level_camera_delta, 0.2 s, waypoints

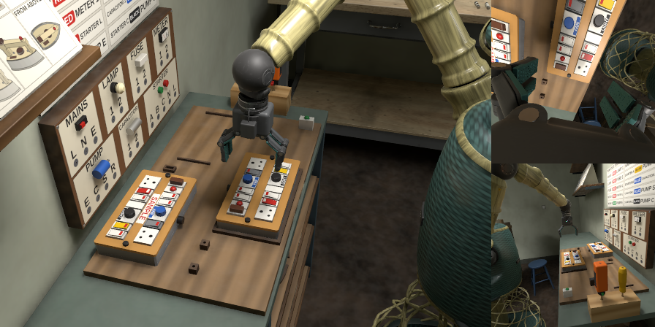R 11 755 977, 0 100 0, 96 0 -27, 112. Camera 965, 0 62 79, 100 1 0

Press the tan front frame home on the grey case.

done
